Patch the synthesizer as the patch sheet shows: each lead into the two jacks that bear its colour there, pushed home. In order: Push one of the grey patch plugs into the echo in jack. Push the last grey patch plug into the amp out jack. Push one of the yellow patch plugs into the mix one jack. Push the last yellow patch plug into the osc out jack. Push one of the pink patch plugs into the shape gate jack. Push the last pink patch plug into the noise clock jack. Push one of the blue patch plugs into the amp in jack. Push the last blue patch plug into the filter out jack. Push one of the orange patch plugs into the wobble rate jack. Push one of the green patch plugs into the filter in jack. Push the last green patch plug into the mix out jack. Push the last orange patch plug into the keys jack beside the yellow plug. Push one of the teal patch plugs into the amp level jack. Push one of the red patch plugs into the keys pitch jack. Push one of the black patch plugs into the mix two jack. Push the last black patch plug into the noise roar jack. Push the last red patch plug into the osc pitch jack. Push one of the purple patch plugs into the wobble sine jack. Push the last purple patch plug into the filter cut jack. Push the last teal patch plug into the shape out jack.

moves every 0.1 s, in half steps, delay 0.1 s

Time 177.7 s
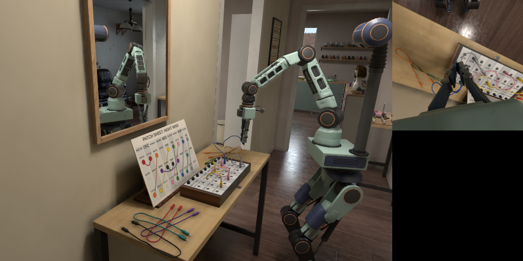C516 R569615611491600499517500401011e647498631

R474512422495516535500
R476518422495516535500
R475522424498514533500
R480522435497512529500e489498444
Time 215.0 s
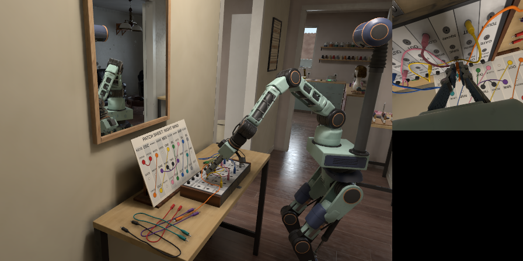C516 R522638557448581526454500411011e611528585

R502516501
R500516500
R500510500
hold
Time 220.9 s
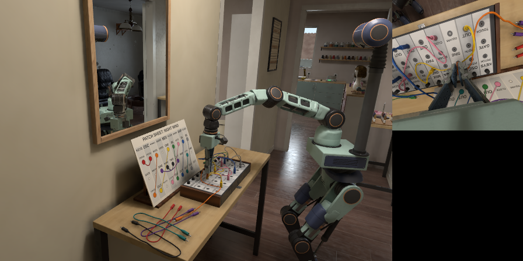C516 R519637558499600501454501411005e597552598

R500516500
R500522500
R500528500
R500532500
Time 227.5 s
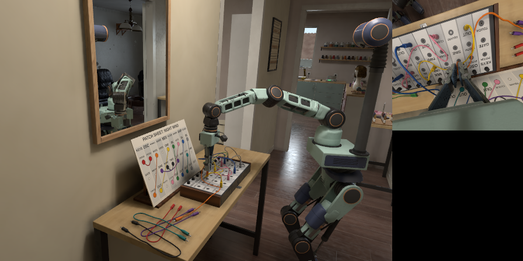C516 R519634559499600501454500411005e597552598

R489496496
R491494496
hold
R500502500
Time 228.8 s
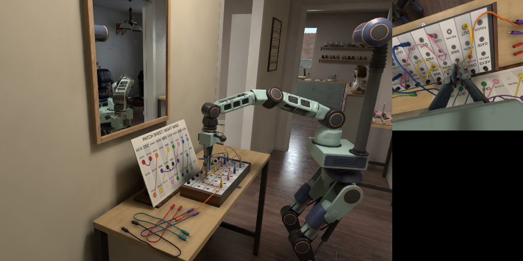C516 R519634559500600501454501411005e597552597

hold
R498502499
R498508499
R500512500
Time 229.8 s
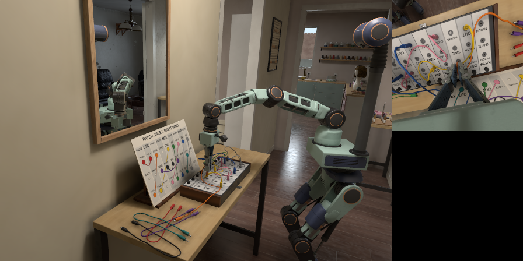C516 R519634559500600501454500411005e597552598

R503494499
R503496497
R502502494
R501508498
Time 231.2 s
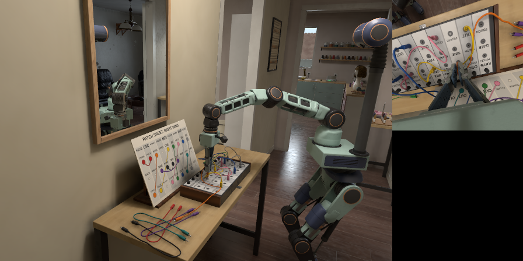C516 R519635558500600501454501411005e596553597

R498512499
hold
hold
hold
R500518500
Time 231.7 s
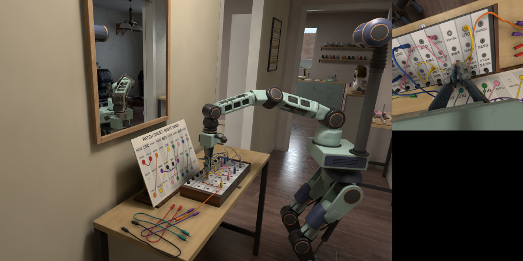C516 R519635558500600501454501411005e596553597

R500526500
R500528500
R500530500
R500534500
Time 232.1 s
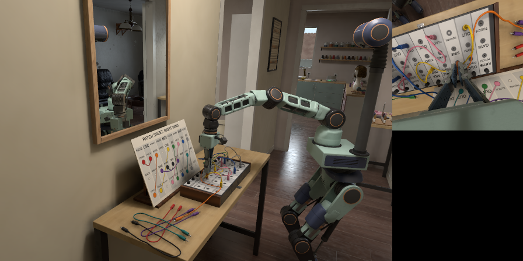C516 R519637558499600501454500411005e596554597

R502536501501500498500
hold
R502536501
hold
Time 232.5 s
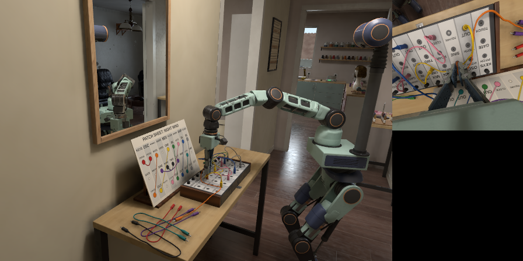C516 R519638558499600501454500411005e596554597

hold
R500514500
R500502500501500498513
R502498501501500498500
hold
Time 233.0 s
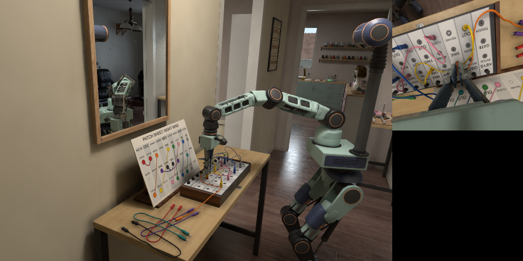C516 R519638558499600501454501411010e596554597

hold
hold
hold
R500484500500500500505
R499466502
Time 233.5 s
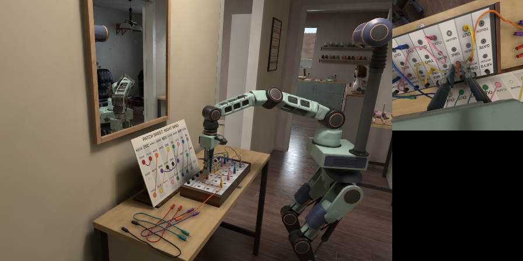C516 R519637558500600501454501411019e596553597

R499440502500502500500
R502422507498504499500
R507422520497512497500
R512436537498520495500
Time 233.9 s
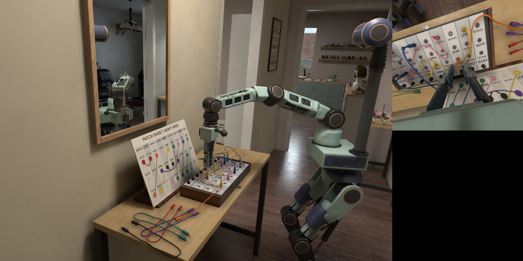C516 R519623559500600500451500413024e598547598

R516450553496528494500
R521462564492532493500e512462564
R522470577491534490500
R522480583491534490500
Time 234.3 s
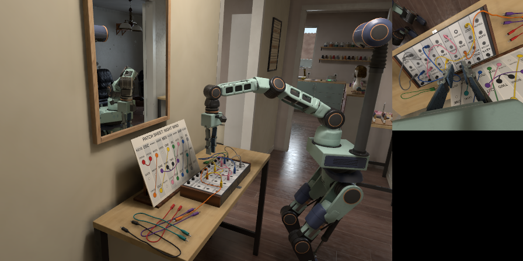C516 R523613571504600496434499425024e601539610

R523488586491534490500
R523492590488534491500
R521500591488534491500
R521504590488534491500e523490573
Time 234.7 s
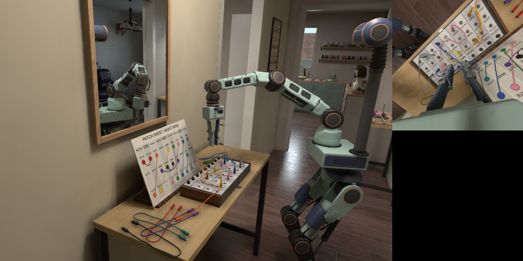C516 R528610591508599486417499445024e607533626

R519506589488534493500
R519506595488534493500
R517506594487534495500
R517510594486534497500
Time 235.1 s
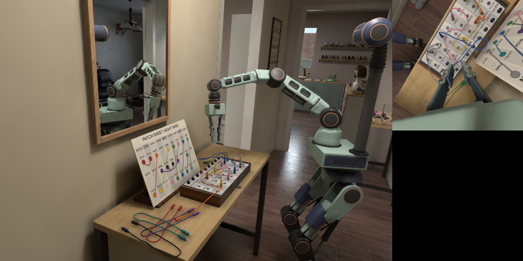C516 R532612610508596475405500468024e613531641

R515514589488532498500
R512518582488532498500e530508556
R510524575486534497500e530512556
R507526567485534499500e527514551
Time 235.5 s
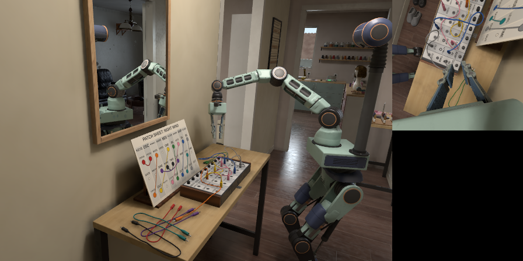C516 R534615629502593464400500493024e620532654

R504530557487534501500
R504534551489534502500
R504534545489534502500
R501536541488534504500
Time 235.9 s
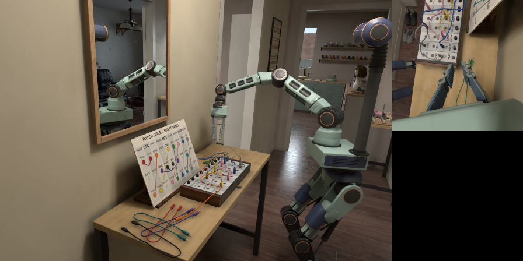C516 R535622641491589455402500519024e626534663

R501538541488534504500
R502540539490534505500
R501542537489534506500
R500542534491534507500
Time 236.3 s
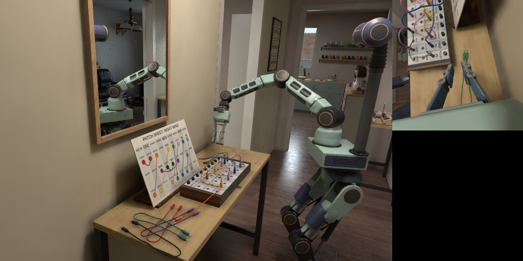C516 R536630650476584452410500544024e632536670

R500544532492532505500
R501544526494528504500
R499538519495518502500e515522523
R498526510497508501500
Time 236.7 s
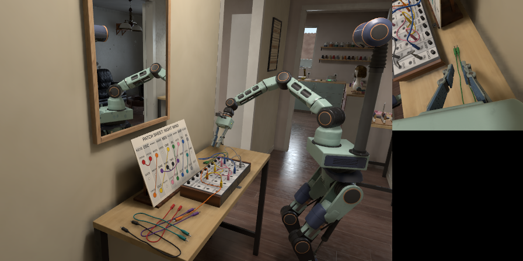C516 R535640656463580454422500562024e636540676

R500514504499504502500
hold
R500498500
hold
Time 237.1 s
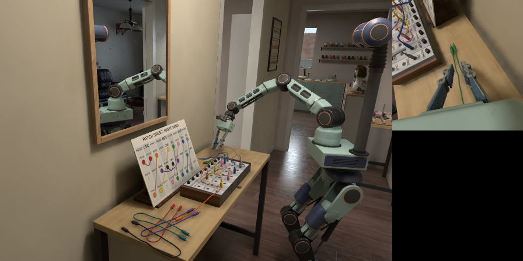C516 R535642657461580454424500565024e637541677

R499502502500500500496
R505508510496498505500
R509516521488498508500
R514528535482498514500
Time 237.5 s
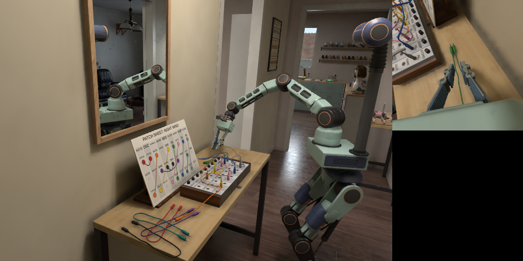C516 R536643658460578452423500564020e639544680

R516536542476496519500
R519540546475496520500
R517538541478496517500
R510536525487498512500
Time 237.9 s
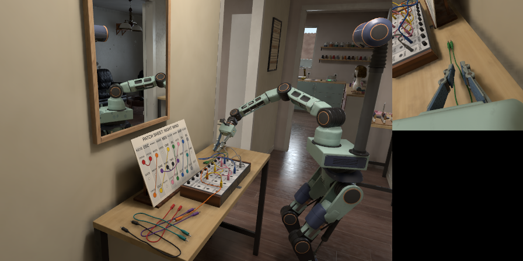C516 R539650668452563439421500562020e647564691

R503534510493500506500
R500526500
R500518500
R500510500
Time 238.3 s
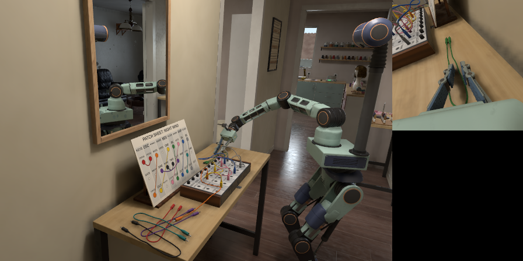C516 R540657670450557435421500561020e647571692

hold
hold
R500502500
R498500499
R492498488
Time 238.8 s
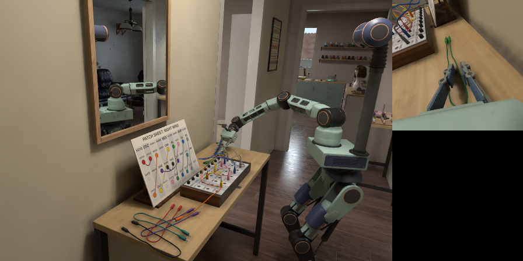C516 R540657670450557435421500561020e647571692

R485498473
R478500462
R475500458e485502494
R475500460
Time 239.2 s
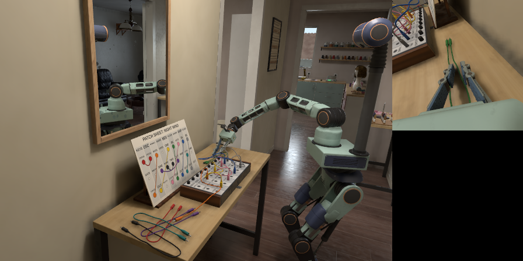C516 R537657664450558436421500561020e644570690

R474500456500500500504
R474500456
R475500458
R475500460
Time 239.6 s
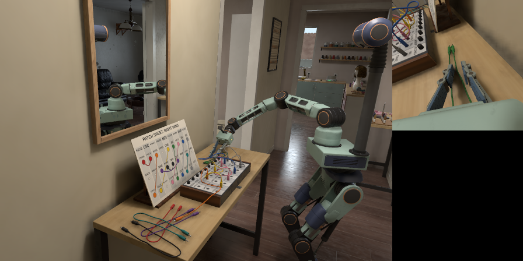C516 R531657654450558436421500561024e639570688

R473500460
R475500460
R477500465
R480500473
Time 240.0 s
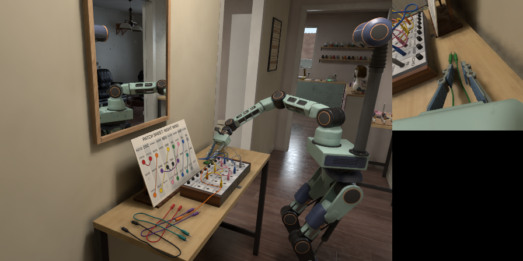C516 R525657646450558436421500561024e634570685

R483500476
R484500479
R487500482
R493504491
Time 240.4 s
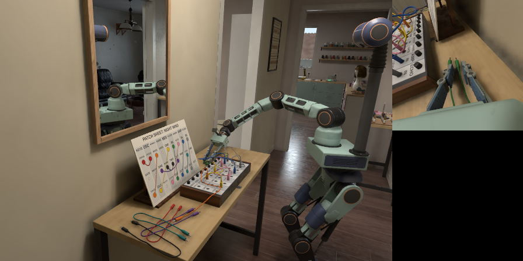C516 R522657641450558436421500561024e631570683

R497506497
R500506500
hold
hold
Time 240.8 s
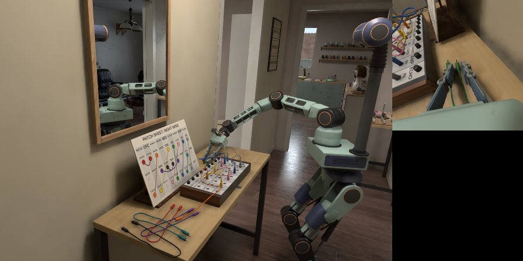C516 R521657640450558435421500561024e631570683

hold
R500502500
R500500500
R497500497
R496502494
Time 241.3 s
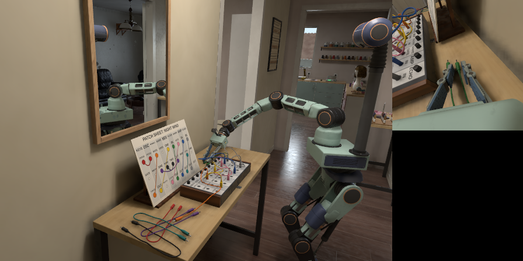C516 R521657640450558436421500561024e631570683

hold
hold
R500502500500500500476
hold
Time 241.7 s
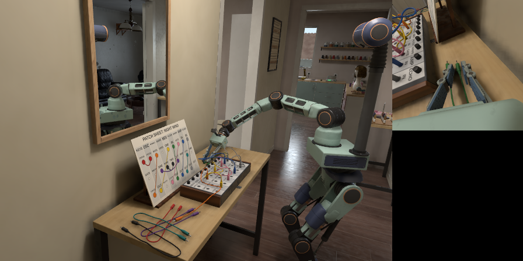C516 R521657639450558435421500561023e631570682

hold
hold
hold
hold
